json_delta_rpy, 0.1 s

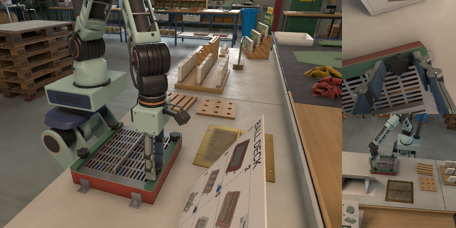R 432 -314 91, 0 0 -100, 0 -100 0, 50. Base. Camera 629 -768 500, -28 84 -46, 95 32 0

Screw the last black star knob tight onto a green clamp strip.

{"arm": {"position": {"x": 0.1, "y": -0.4, "z": 0.9}, "rotation": {"roll": 0.0, "pitch": 0.0, "yaw": 12.9}}}
